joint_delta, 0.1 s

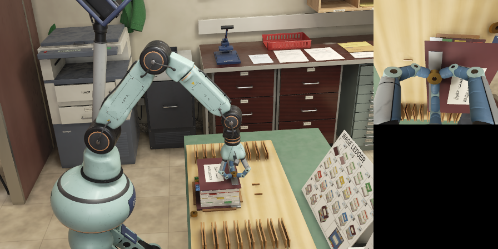R joints 7 22 106 2 41 -161, 456 -59 119, 2 0 -100, -89 46 -1, 20, tips 0 -20 131, 14 8 131, -16 8 131. Torso joints 241. Base. Camera 296 -1515 1058, -1 90 -44, 100 -2 -5

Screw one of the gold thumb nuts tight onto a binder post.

R505500502502500494485t500513492i489489491m512489491 B500500500
